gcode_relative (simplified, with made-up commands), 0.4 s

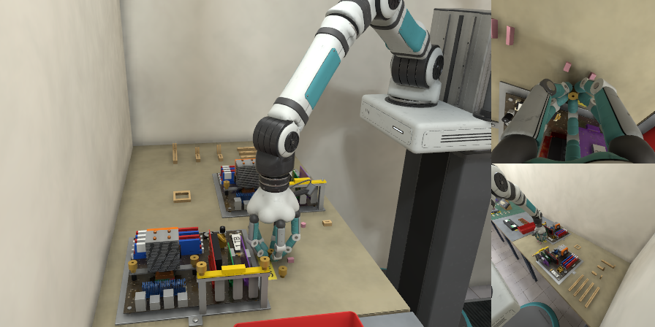R 561 376 821, 0 0 -100, 52 86 0, 17, tips 0 -16 147, 17 -5 147, 10 14 147, -10 14 146, -16 -5 147. Base. Camera 760 1122 1332, -17 -91 -38, -98 18 1

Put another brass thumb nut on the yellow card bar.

G91 G1 X0.0 Y0.0 Z0.0 A0.0 B0.0 C0.0 S0.0
M100 (thumb) 0.0 3.8 -1.2
M100 (index) -3.4 0.8 -0.3
M100 (middle) -2.2 -2.8 -1.0
M100 (ring) 2.5 -2.2 -0.4
M100 (little) 4.3 1.0 -0.9
